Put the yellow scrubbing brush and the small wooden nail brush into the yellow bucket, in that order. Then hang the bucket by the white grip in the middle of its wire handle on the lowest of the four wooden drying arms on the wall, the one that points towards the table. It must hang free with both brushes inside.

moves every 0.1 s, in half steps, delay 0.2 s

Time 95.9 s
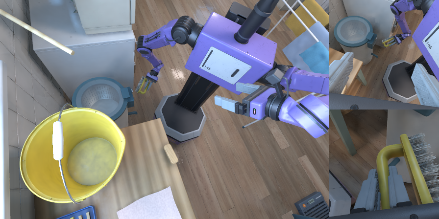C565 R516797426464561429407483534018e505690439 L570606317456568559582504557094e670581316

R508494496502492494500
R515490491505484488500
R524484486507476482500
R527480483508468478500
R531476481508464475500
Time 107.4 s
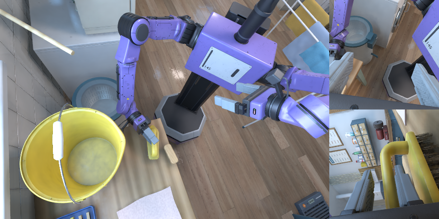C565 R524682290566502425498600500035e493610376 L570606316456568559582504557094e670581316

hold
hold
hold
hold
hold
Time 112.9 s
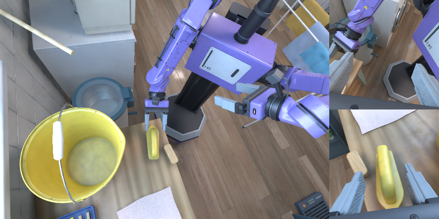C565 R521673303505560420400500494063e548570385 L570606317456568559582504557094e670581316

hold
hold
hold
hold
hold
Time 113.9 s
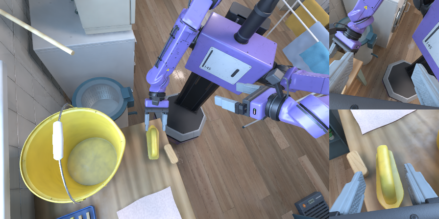C565 R521673303505560420400500494063e548570385 L570606316456568559582504557094e670581316

hold
hold
hold
hold
hold
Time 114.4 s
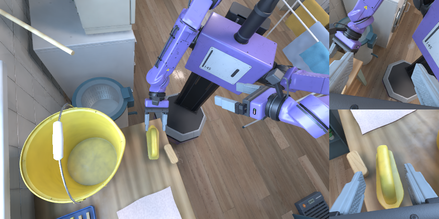C565 R521673303505560420400500494063e548570385 L570606316456568559582504557094e670581316

hold
hold
hold
hold
hold
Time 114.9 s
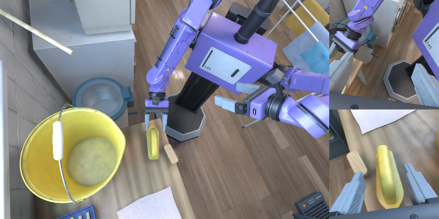C565 R521673303505560420400500494063e548570385 L570606316456568559582504557094e670581316

hold
hold
hold
hold
hold
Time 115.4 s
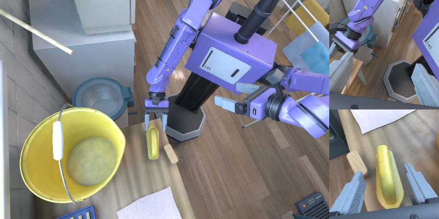C565 R521673303505560420400500494063e548570385 L570606316456568559582504557094e670581316

hold
hold
hold
hold
R502514494500498500500
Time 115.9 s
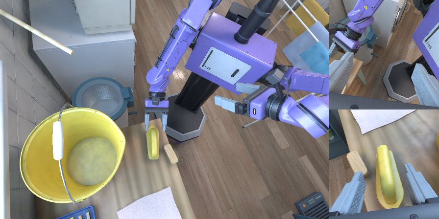C565 R521673303505560420400500494063e548570385 L570606316456568559582504557094e670581316

R503532487e476514470
R502554478e460526451
R500566474500498500500e462536443
R501562477e476538444
R503550484e488534454
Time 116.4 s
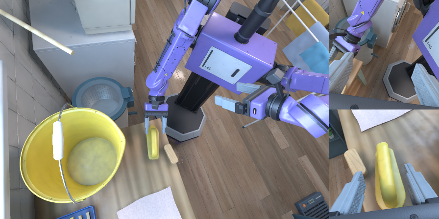C565 R522679300505560420400500493063e544572380 L570606317456568559582504557094e670581316

R502526491e496518473
Re499508489
hold
hold
R500500500501500498460
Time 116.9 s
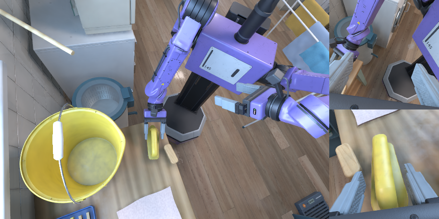C565 R522687297506560420400500492063e541579371 L570606316456568559582504557094e670581316

R500500500501500498460
R500500500500500500460
R502500501500500500470
hold
hold
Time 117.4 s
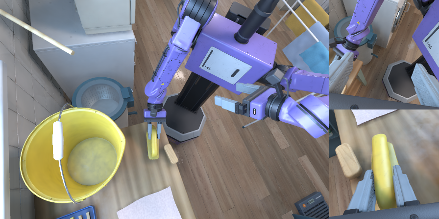C565 R522687297506560420400500492030e540579371 L570606316456568559582504557094e670581316

hold
hold
hold
R500498500 L500496500
R500488500e501490498 L500488500e500488500
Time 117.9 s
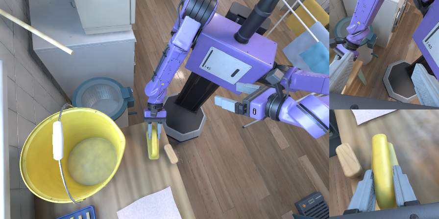C565 R522687298506560420400500492030e541578371 L570606316456568559582504557094e670581316

R500472500e501474498 L500472500e500472500
R500454500e501456498 L502456501e500456500
R499440502e501446506 L502442501e499448502
R499436502e501442508 L502438501e499446502
R499438502e501444508 L500440500e497446503
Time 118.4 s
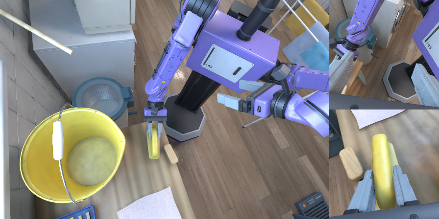C565 R522682297506560421400500492030e541574372 L570600316456568559582503557094e670577316

R500446500e500448503 L500446500e499448502
R500450500e500450500 L500450500e500450500
R500452500e498452499 L500452500e501452498
R500450500e500450500 L500452500e500452500
R502450501e500450500 L500450503e500452500
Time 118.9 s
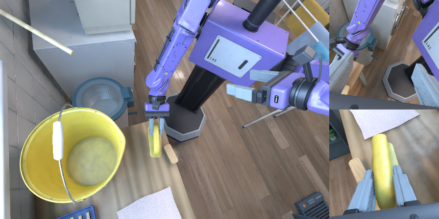C565 R522669298506560421400500492030e541562373 L570587316456568559582504557094e670566317

R502450501e500450500 L500450503e500450500
R502450501e500452497 L500452503e500450500
R500458500e498456493 L500460500e501452498
R500470500e497466487 L500472500e503460497
R500486500
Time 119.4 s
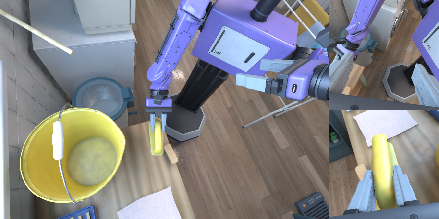C565 R522658298506560421400500492030e541551373 L570576317456568559582504557094e670555317

hold
hold
hold
hold
hold
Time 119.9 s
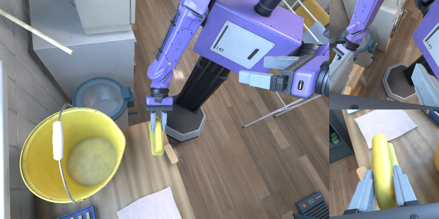C565 R522655298506561421400500492030e541547371 L570574316456568559582503557094e671549316

L500498500
hold
hold
hold
hold
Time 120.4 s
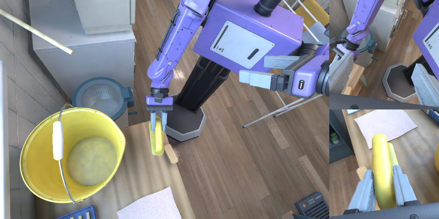C565 R522655298506560421400500492030e541547371 L570574316456568559582504557094e670549316

hold
hold
hold
hold
hold
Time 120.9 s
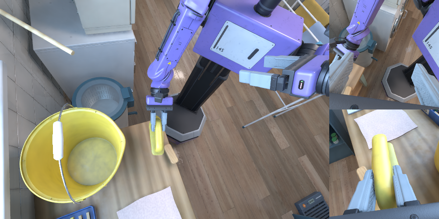C565 R522655298506560421400500492030e541547371 L570574316456568559582504557094e670549316

hold
hold
hold
hold
hold
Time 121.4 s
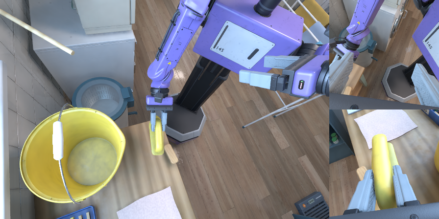C565 R522655298506560421400500492030e541547371 L570574316456568559582504557094e670549316

hold
hold
hold
hold
hold
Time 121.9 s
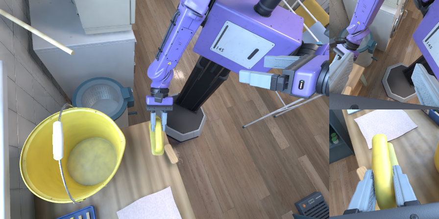C565 R522655298506560421400500492030e541547371 L570574316456568559582504557094e670549316

hold
hold
hold
hold
hold
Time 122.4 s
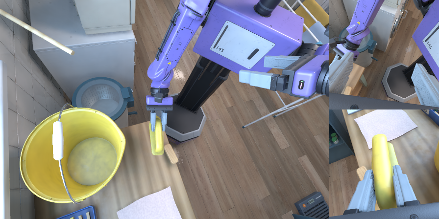C565 R522655298506560421400500492030e541547371 L570574316456568559582504557094e670549316

hold
hold
hold
hold
hold
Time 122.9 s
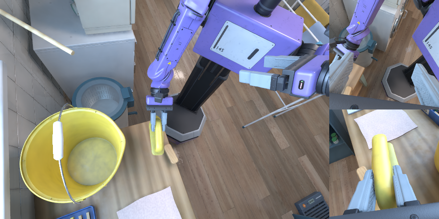C565 R522655298506560421400500492030e541547371 L570574316456568559582504557094e670549316

hold
hold
hold
hold
hold
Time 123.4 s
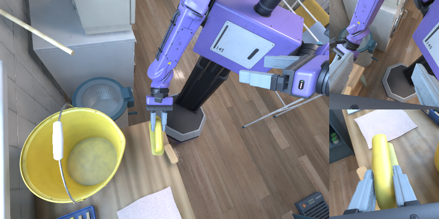C565 R522655298506560421400500492030e541547371 L570574316456568559582504557094e670549316

hold
hold
hold
R494484498500500497500
R488468495501498496500
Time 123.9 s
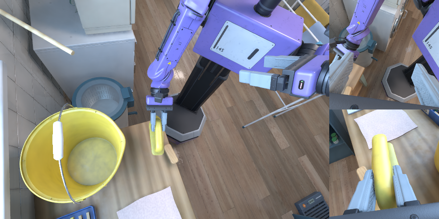C565 R522655298506560421400500492030e541547371 L570574316456568559582504557094e670549316

R479440491502498491500
R472422490503496490500
R465400486505496488500e450464586
R456390484506496489500e460468583
R448384481508498494500e491474565
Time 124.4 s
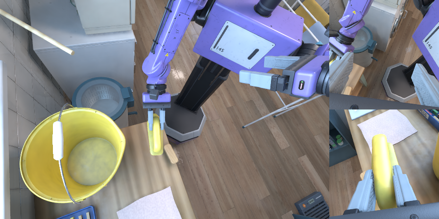C565 R518645296511561422401506491030e536542379 L570574316456568559582504557094e670549316

R443386479510500500500e526480534
R437392476512500507500e557488503
R429400473517502514500e563498480
R420412471519502521500e554510459
R409430469521500528500
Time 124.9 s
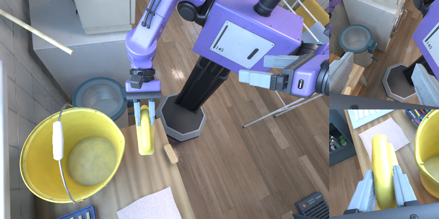C565 R506620292513567427401508490030e536537391 L569574317456568559582504557094e670550316

R405456468522498533500
R406482466521498538500
R414516463519498539500
R424546460518496538500
R441574462516496534500e478550438
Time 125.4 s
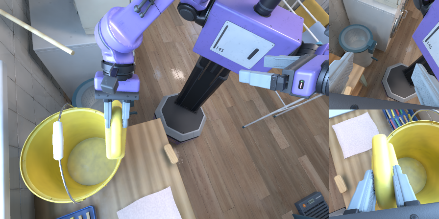C565 R486608285496579439402487489030e543541379 L569574316456568559582504557094e670550316

R455590463513496529500
R467598470509498520500
R475598477507498516500
R476592482508500512500
R473588483510502510500
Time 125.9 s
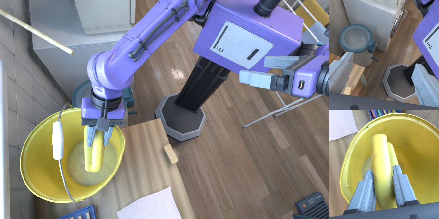C565 R474625276480583448407467483030e539552365 L570574316456568559582504557094e670550316

R465580479509504508500
R458576478509506508500
R454570477508506506500
R456570482507506504500
R465572486504506501500
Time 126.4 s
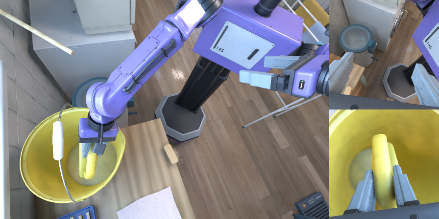C565 R467643272473585455410461482030e535565356 L570574316456568559582504557094e670550316

R472576493504506498500
R480578496503506497500
R484576500502506491500
R489570501502504488500
R490562502500504487500
